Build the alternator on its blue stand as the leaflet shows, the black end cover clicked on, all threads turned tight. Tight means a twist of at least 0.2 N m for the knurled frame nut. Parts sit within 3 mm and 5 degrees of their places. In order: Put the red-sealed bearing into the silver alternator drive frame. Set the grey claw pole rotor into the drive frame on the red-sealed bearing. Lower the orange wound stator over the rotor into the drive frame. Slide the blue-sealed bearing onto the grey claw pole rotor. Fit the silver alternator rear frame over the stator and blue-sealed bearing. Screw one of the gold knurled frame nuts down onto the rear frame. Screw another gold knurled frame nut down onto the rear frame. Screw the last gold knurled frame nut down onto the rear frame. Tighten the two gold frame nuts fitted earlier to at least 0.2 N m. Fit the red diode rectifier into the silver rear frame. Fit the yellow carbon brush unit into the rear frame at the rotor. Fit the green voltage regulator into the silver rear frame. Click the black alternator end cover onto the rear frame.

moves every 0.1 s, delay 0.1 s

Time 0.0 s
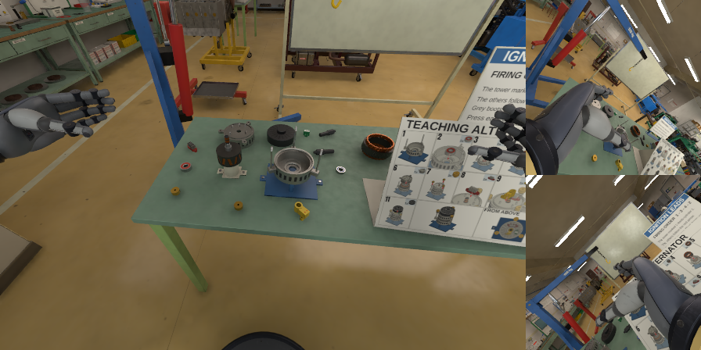C546 R598549321435493576574475562096t515488623i521606624m504606625r487607622l472604602e601617216 L427543329597509524523503403096t515512623i521394624m504394625r487393622l472396602e381605245

hold
R500499500 L500499500
R500496500e500496500 L500495500e500496500
R500491500e500491500 L500491500e500491500
R500486500e499486499 L500487500e501486499
R500482500e499482499 L500483500e501482499
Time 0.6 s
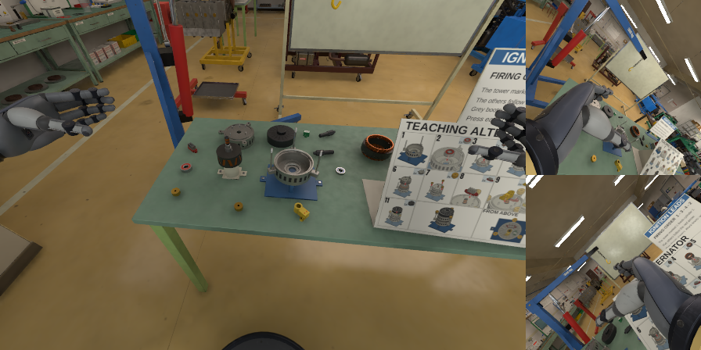C546 R598548321435494576574475562096t515488623i521606624m504606625r487607622l472604602e601617216 L427543329597509524523503403096t515512623i521394624m504394625r487393622l472396602e381605245

R500479500e500479500 L500478500e500479500
R500475500e502478502 L500475500e498476501
R500473500e504477503 L500473500e497475502
R500476500e502478501 L500476500e499477501
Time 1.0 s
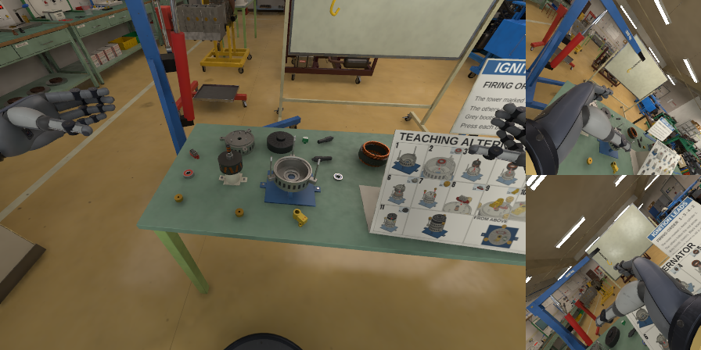C546 R598548322435494576574475562096t515488623i521606624m504606625r487607622l472604602e601617217 L427543329597509524523503403096t515512623i521394624m504394625r487393622l472396602e381604246

R500477499e501479501 L500477499e499478501
R500479499e500480500 L500479499e500480500
R500481500e499480499 L500481500e501481499
R500481500e499479499 L500481500e501480499
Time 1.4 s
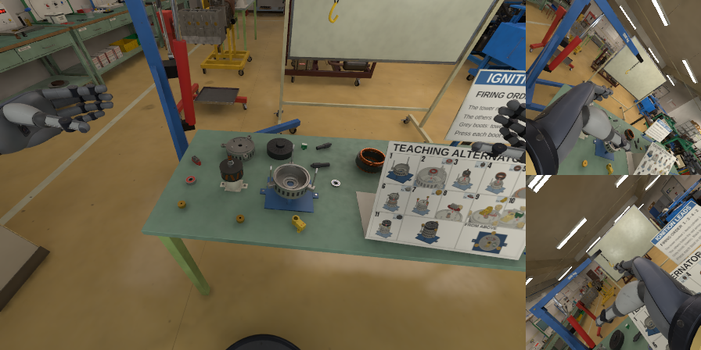C546 R598547321435494576574475562096t515488623i521606624m504606625r487607622l472604602e602616217 L427541329597509524523503403096t515512623i521394624m504394625r487393622l472396602e380602246

R500478500e500479501 L500478500e500478500
R500478500e500479500 L500478500e500479500
R500478500e500478500 L500479500e500479500
R500480500e499479499 L500480500e501479500
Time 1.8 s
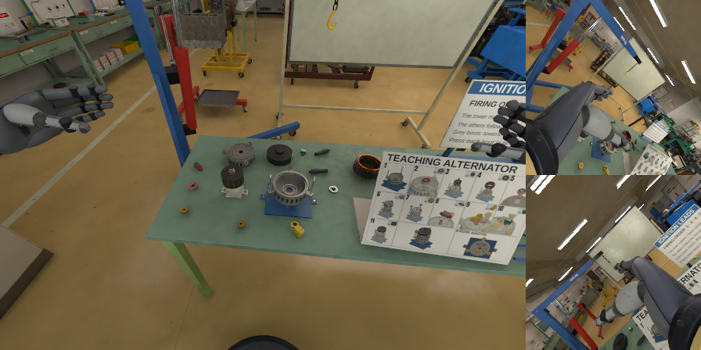C546 R598547321435494576574475562096t515488623i521606624m504606625r487607622l472604602e602617217 L427542329597509524523503403096t515512623i521394624m504394625r487393622l472396602e380604246

R500478500e500479500 L500478500e500478500
R500479500e500479500 L500479500e500479500
R500478500e500479500 L500478500e500479500
R500478500e500479500 L500478500e500478500
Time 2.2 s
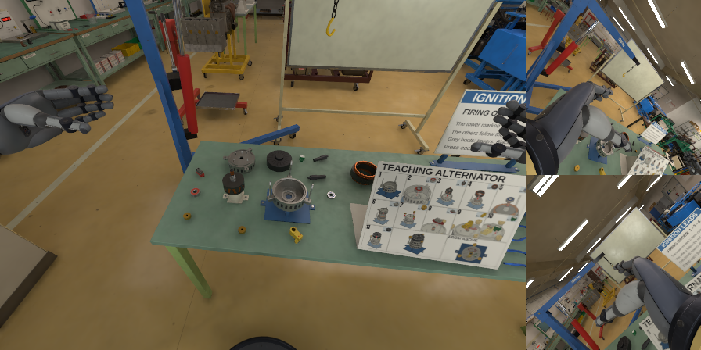C546 R598547321435494576574475562096t515488623i521606624m504606625r487607622l472604602e602617217 L427542329597509524523503403096t515512623i521394624m504394625r487393622l472396602e380604246

R500478500e500478500 L500477500e500478500
R500478500e500478500 L500478500e500478500
R500479500e499478499 L500479500e500479499
R500478500e500478500 L500479500e500479499
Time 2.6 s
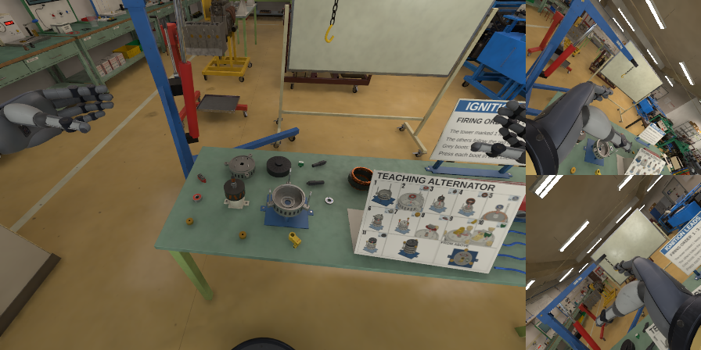C546 R598547321435494576574475562096t515488623i521606624m504606625r487607622l472604602e602617217 L427542329597509524523503403096t515512623i521394624m504394625r487393622l472396602e380604246

R500478500e500479500 L500478500e500479500
R500479500e500479500 L500478500e500479500
R500479500e499479499 L500479500e500479500
R500479500e499479499 L500479500e501479499
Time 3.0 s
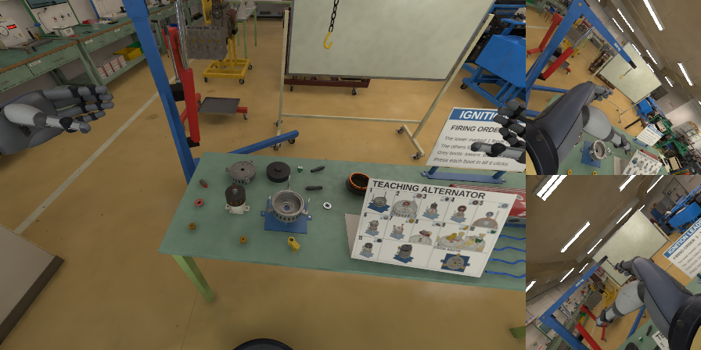C546 R598547321435494576574475562096t515488623i521606624m504606625r487607622l472604602e602617217 L427542329597509524523503403096t515512623i521394624m504394625r487393622l472396602e380604246

R500480499e499479499 L500480499e501480499
R500483500e498480498 L500482499e502482498
R500486500e497482496 L500486500e503485498
R500490500e497488497 L500491500e502489498
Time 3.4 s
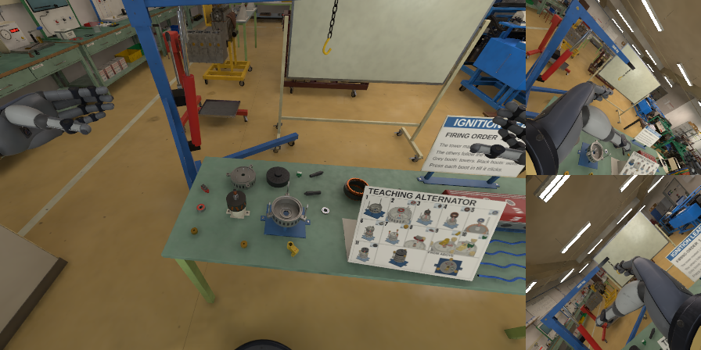C546 R598548321435494576574475562096t515488623i521606624m504606625r487607622l472604602e601617217 L427542329597509524523503403096t515512623i521394624m504394625r487393622l472396602e381604246

L500496500
hold
hold
hold
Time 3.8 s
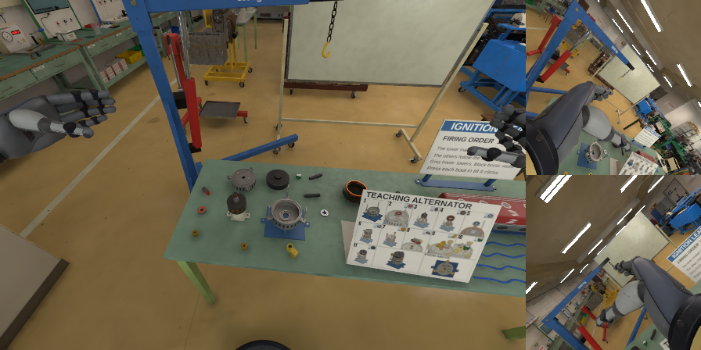C546 R598549321435494576574475562096t515488623i521606624m504606625r487607622l472604602e600618216 L427544329597509524523503403096t515512623i521394624m504394625r487393622l472396602e381605245

hold
hold
B500500497
B500500488
B500500477
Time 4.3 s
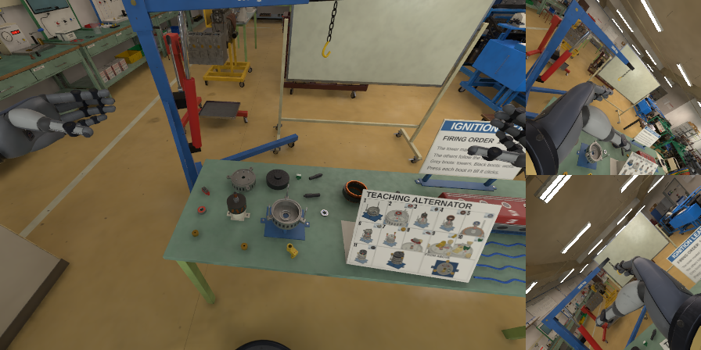C546 R598549321435494576574475562096t515488623i521606624m504606625r487607622l472604602e601618216 L427543329597509524523503403096t515512623i521394624m504394625r487393622l472396602e381605245

B499500465
R502500499 L502499501 B499500456
B499500447
B499500439
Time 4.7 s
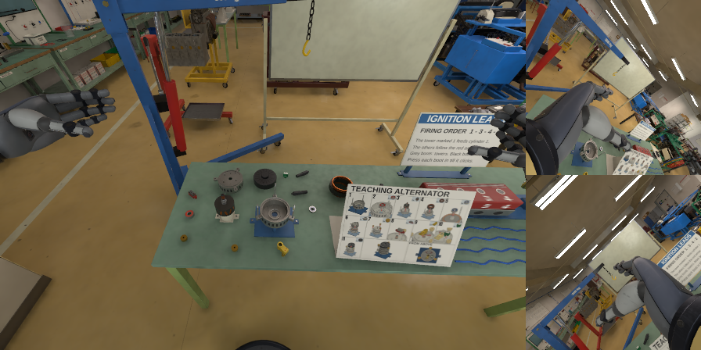C546 R598549321435494576574475562096t515488623i521606624m504606625r487607622l472604602e601617216 L427543329597509524523503403096t515512623i521394624m504394625r487393622l472396602e381605245

L501500500 B499500432
R501500499 B499500426
L501500500 B499500422
B499500420
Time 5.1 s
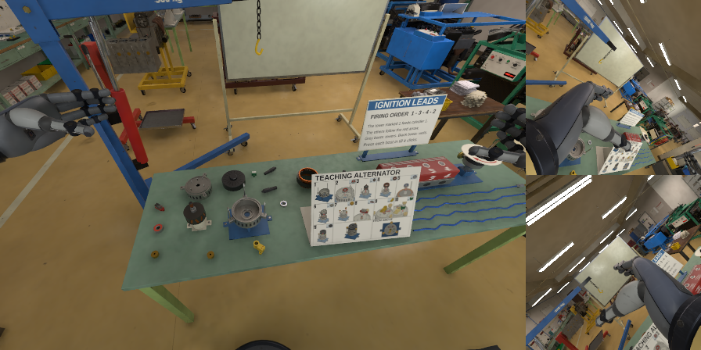C546 R598549321435494576574475562096t515488623i521606624m504606625r487607622l472604602e601617215 L427543330597509524523503403096t515512623i521394624m504394625r487393622l472396602e381605245

B499500419
B499500419
B499500421
B499500425
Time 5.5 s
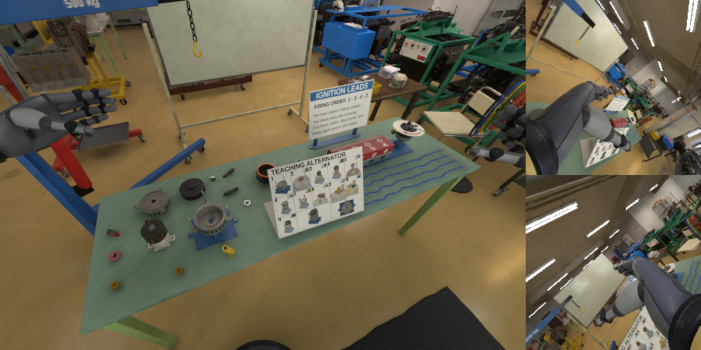C546 R598549321435494576574475562096t515488623i521606624m504606625r487607622l472604602e601617215 L427543330597509524523503403096t515512623i521394624m504394625r487393622l472396602e381605245

B499500430
B499500436
R499499500 B499500444
B499500453
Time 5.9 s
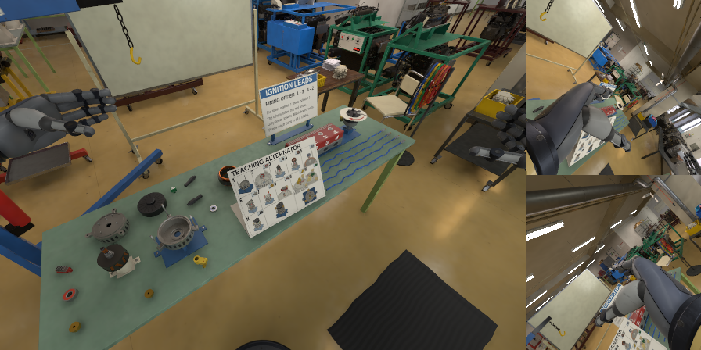C546 R598549321435494576574475562096t515488623i521606624m504606625r487607622l472604602e600617215 L427543330597509524523503403096t515512623i521394624m504394625r487393622l472396602e381605245

B499500463
R499500501 L498500499 B500500473
B500500484
R498500501 L498500500 B501500494
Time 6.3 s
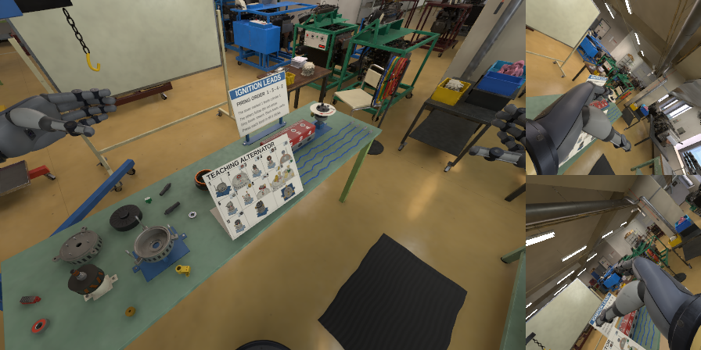C546 R598549321435494576574475562096t515488623i521606624m504606625r487607622l472604602e600617216 L427543330597509524523503403096t515512623i521394624m504394625r487393622l472396602e381605246

B507500498
B518500498
B529500495
R501502507 B539500493
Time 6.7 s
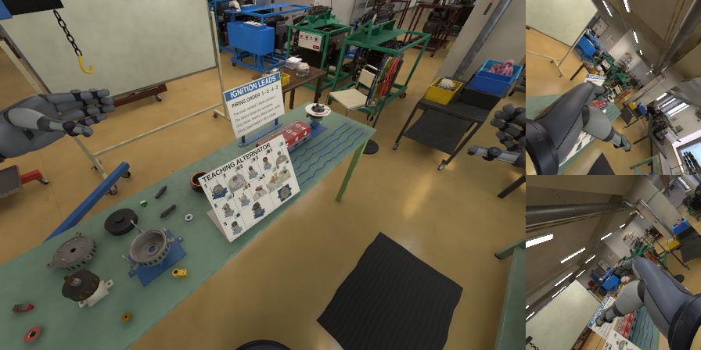C545 R598548322435493576574474562096t515488623i521606624m504606625r487607622l472604602e601618218 L427543330597509524523503403096t515512623i521394624m504394625r487393622l472396602e381605247

B549500491
B557500490
B562499488
B566499487
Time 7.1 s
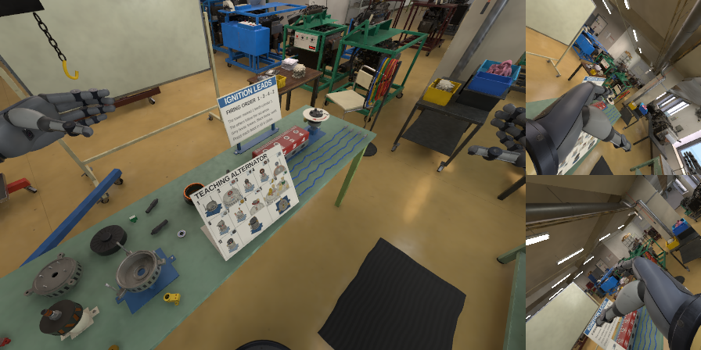C546 R598548321435493576574475562096t515488623i521606624m504606625r487607622l472604602e601618216 L427543329597509524524503403096t515512623i521394624m504394625r487393622l472396602e381605246

B568499488
B569499489
B567499488
B563499489
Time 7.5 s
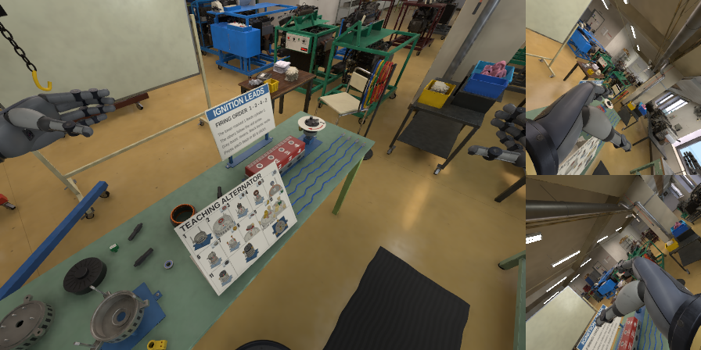C546 R598549321435494576574475562096t515488623i521606624m504606625r487607622l472604602e601617216 L427543329597509524523503403096t515512623i521394624m504394625r487393622l472396602e381605245

B556500490
B549500491
B540500492
B530500493
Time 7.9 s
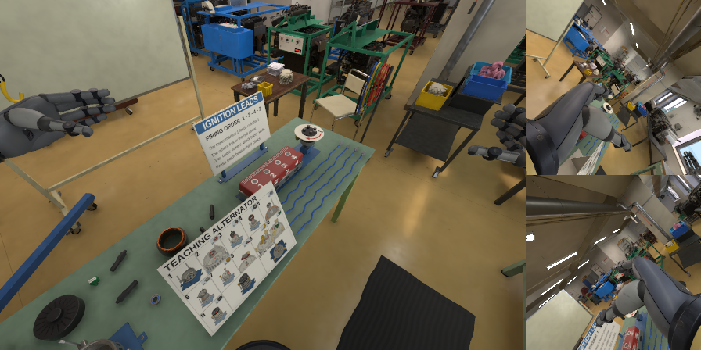C546 R598549321435494576574475562096t515488623i521606624m504606625r487607622l472604602e601617215 L427544329597509524523503403096t515512623i521394624m504394625r487393622l472396602e381605244

B519500497
hold
B502500505
B502500515
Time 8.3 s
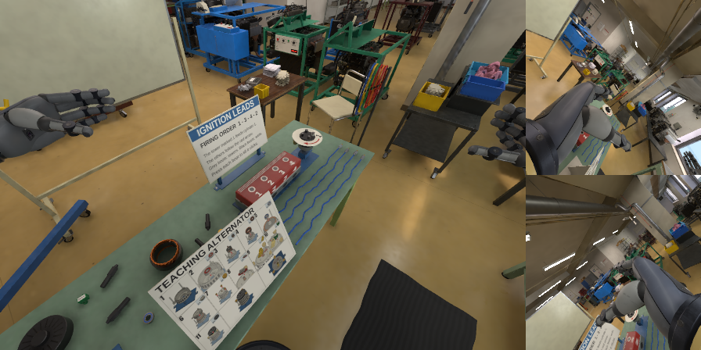C546 R598549321435494576574475562096t515488623i521606624m504606625r487607622l472604602e601617215 L427544329597509523523503403096t515512623i521394624m504394625r487393622l472396602e381605244

B504500528
R498501503 L498501502 B505500539
R498501505 B507500548
B508500556
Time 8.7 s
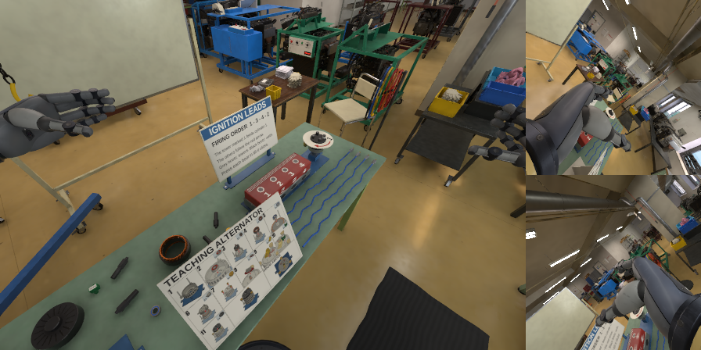C546 R598548322435493576574475562096t515488623i521606624m504606625r487607622l472604602e600618219 L427543330597509524523503403096t515512623i521394624m504394625r487393622l472396602e380605244

R499499499 B509501564
R499499499 B510501571
L499500499 B511501575
B512501578
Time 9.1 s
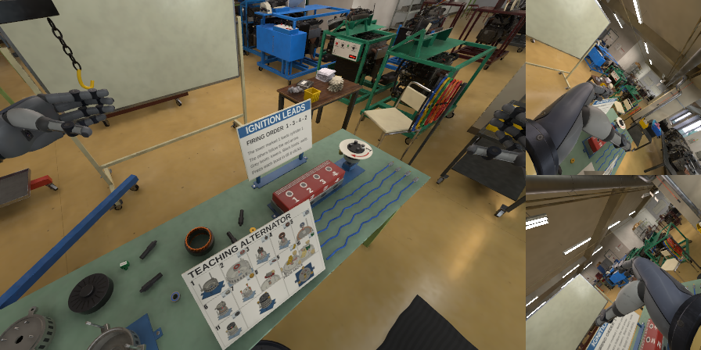C546 R597549322435494576574475562096t515488623i521606624m504606625r487607622l472604602e600618220 L427543329597509524523503403096t515512623i521394624m504394625r487393622l472396602e380605243

B512501581
R499500500 B512501581
B512501580
B511501577
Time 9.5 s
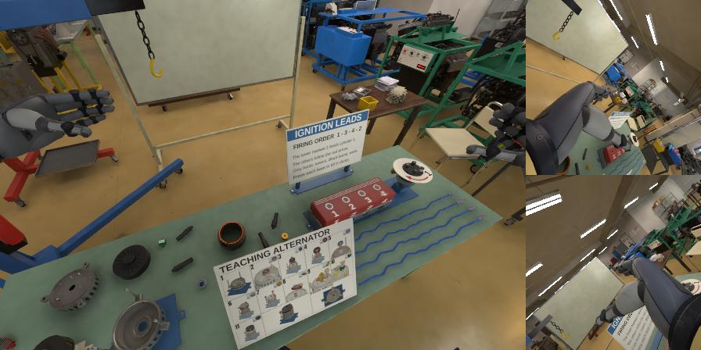C546 R597549322435494576574475562096t515488623i521606624m504606625r487607622l472604602e601618216 L427543329597509524523503403096t515512623i521394624m504394625r487393622l472396602e381605245

B511501572
B510501566
B509501559
R501500499 B507500550
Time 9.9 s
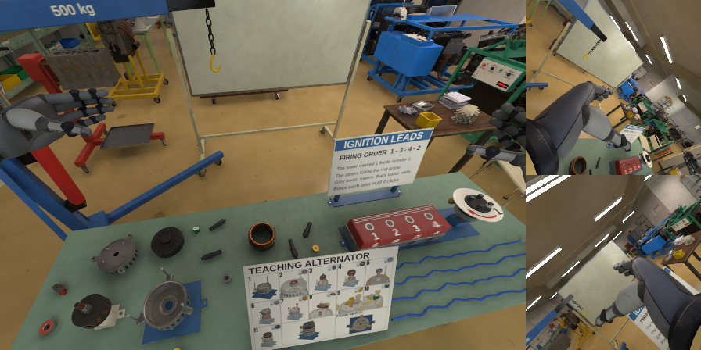C546 R597549322435494576574475562096t515488623i521606624m504606625r487607622l472604602e601618216 L427543329597509524523503403096t515512623i521394624m504394625r487393622l472396602e381605245

B506500540
R501500498 L501499499 B504500531
R502500499 B503500521
R502500499 L502500500
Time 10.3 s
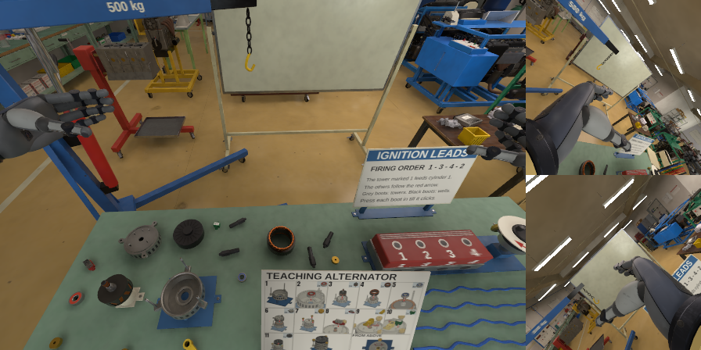C546 R597548322435494576574475562096t515488623i521606624m504606625r487607622l472604602e601618216 L427543329597509524523503403096t515512623i521394624m504394625r487393622l472396602e381605245

L502500500
R501500499
hold
hold
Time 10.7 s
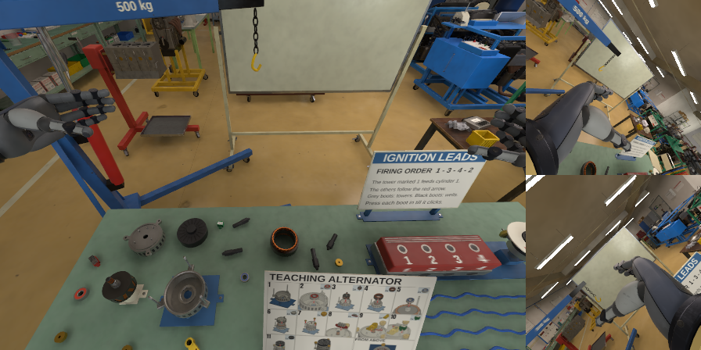C546 R598549321435494576574475562096t515488623i521606624m504606625r487607622l472604602e601618216 L427543329597509524523503403096t515512623i521394624m504394625r487393622l472396602e381605245

hold
hold
hold
hold
hold
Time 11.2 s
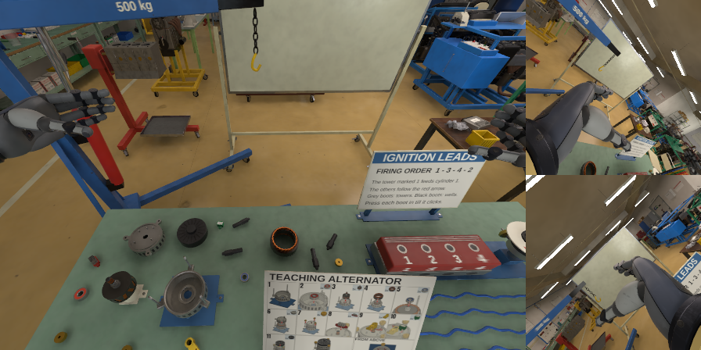C546 R598549321435494576574475562096t515488623i521606624m504606625r487607622l472604602e601617216 L427543329597509524523503403096t515512623i521394624m504394625r487393622l472396602e381605245

Li499500500m500505500r500501500
Li497500500m500529496r500518501l500505503
Li496500500m501553477r501547490l503533506
Li495500500m502552460r502562461l507560489
Lm502530456r502543450l507556460
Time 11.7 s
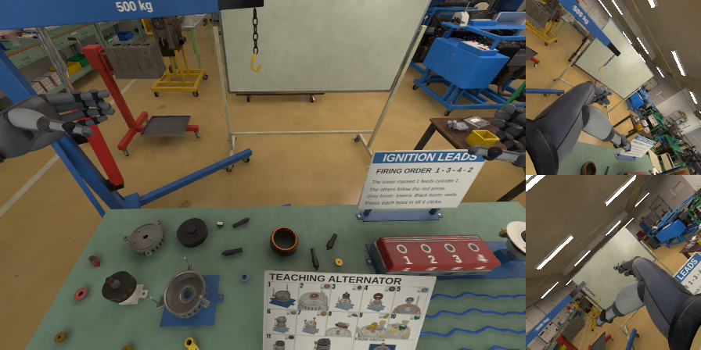C546 R598548321435494576574475562096t515488623i521606624m504606625r487607622l472604602e601618216 L427543329597509524523503403093t515512623i519394624m504414623r488405623l472399604e381605245

Lr501516458l502528455
Lm500501489r501502481
Lm500500497l501500492
Lt500499500i500502501r500500498l501500496
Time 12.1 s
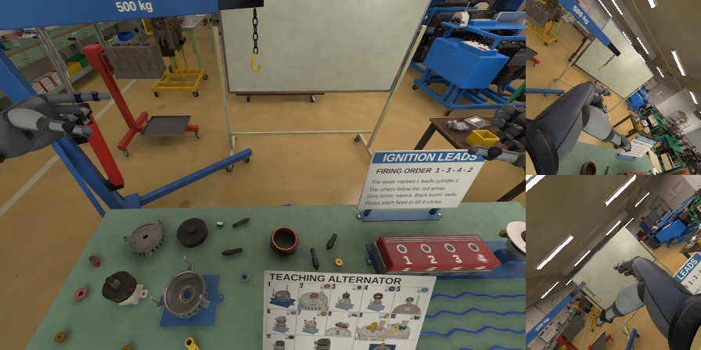C546 R598548321435494576574475562096t515488623i521606624m504606625r487607622l472604602e601618216 L427543329597509524523503403072t515512623i515395624m506456576r490459568l478461564e381605245

L498502499500500503500t500491502i500515502r500500499
L496505498500499508500t500487501i500517501
L493509497499498512500t500485501i500513500
L492512496499497516500t500489500i500509500
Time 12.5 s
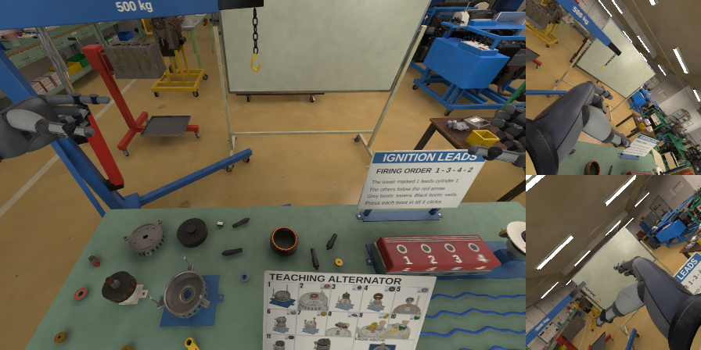C546 R598549321435494576574475562096t515488623i521606624m504606625r487607622l472604602e601617216 L426545329596514524524504403057t515504625i515408626m506456575r490460566l479461560e380604244

L491513496499497518500t500490500i500506500
L491513496500497519500t500495500i500508500m500500499r500500499l500500499
L492514495499496520500t501480498i502522497m500500497r500500497l500500498
L492515495499496520500t500498500i500503500m500501500r500499500l500500499
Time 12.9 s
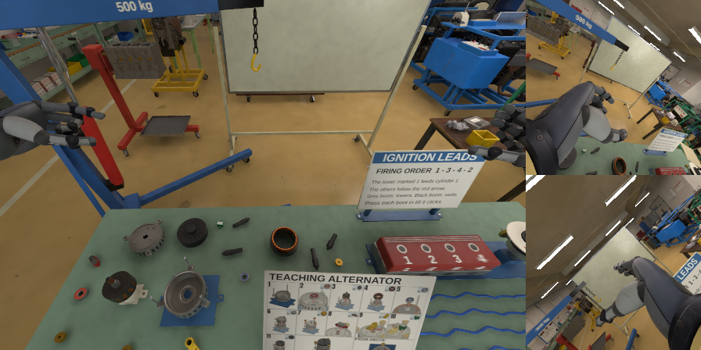C546 R598548321435494576574475562096t515488623i521606624m504606625r487607622l472604602e601618216 L422551328588538528526510404039t515491625i515418625m506456574r490460566l479461560e376599241

L492514496499497519500i499493500r500500501
L492514496499497519500l500500501
L492514496499497520500
L492514496499497520500
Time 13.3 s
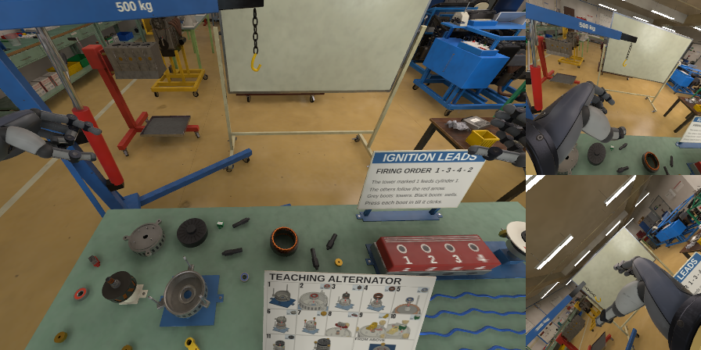C546 R598548321435494576574475562096t515488623i521606624m504606625r487607622l472604602e601618216 L418558326572561532528516405035t515488625i515419625m506457574r490460566l478461559e372594237

L492515495499497519500l501500500
L492515495499496519500
L493515496499496519500
L493515496499497520500
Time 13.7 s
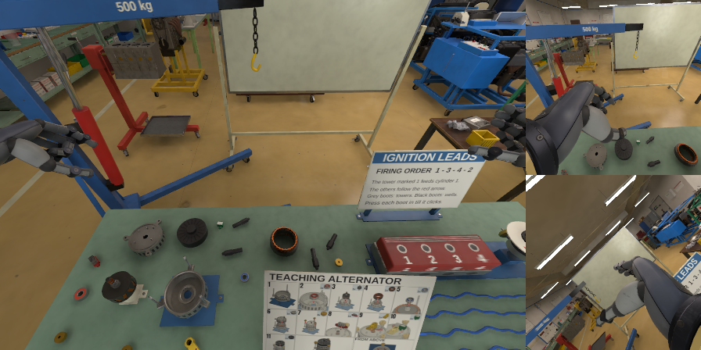C546 R598548321435494576574475562096t515488623i521606624m504606625r487607622l472604602e601617216 L414565324551579534527523406037t515489625i515418625m506457574r490460566l479461559e369590233

L493516496499497520500
L493516496499497519500
L491520495499497519500
L487526493499497519500
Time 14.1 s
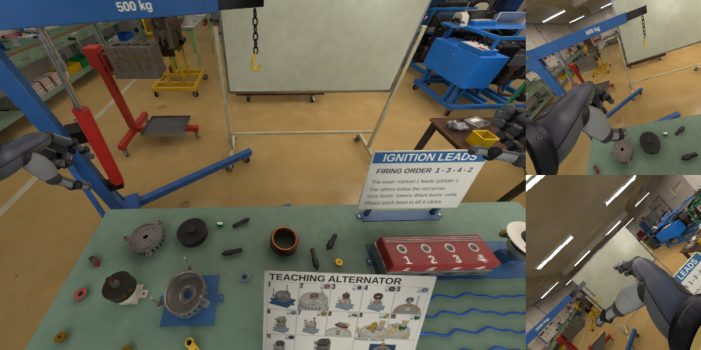C546 R598548321435494576574475562096t515488623i521606624m504606625r487607622l472604602e601617216 L409572322524591535523529407037t515489625i515418625m506457574r490460566l479461559e367586231

L482534491499497518500
L477541490499497516500
L474546489499498514500
L473547489499498512500
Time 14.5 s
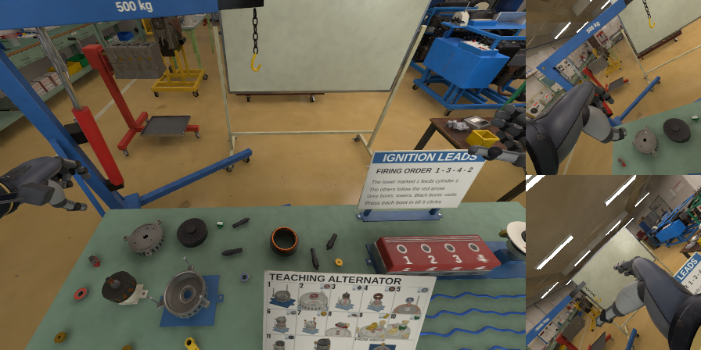C546 R598548321435494576574475562096t515488623i521606624m504606625r487607622l472604602e601617216 L401586319499594534519534408037t515489625i515418625m506457574r490460566l479461559e372593222

L473547488499498510500e525518459
L473547488499499509500
L473547489498500507500
L472547489498499505500
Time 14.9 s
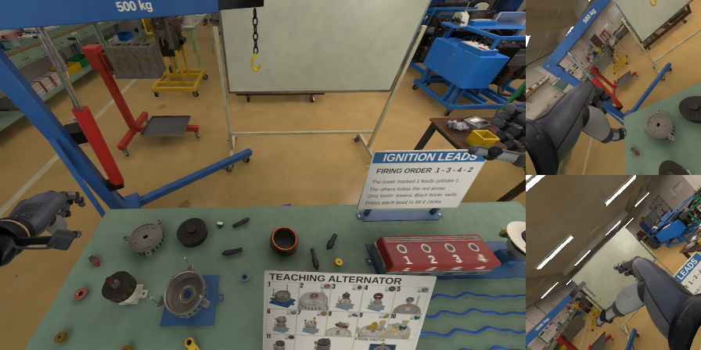C546 R598548321435494576574475562096t515488623i521606624m504606625r487607622l472604602e601617216 L389606314484593533515535408037t515489625i515418625m506457574r490460566l479461559e382602205

L471547489498499503500
L471547489497500501500
L472547489497501499500
L472547489497500499500
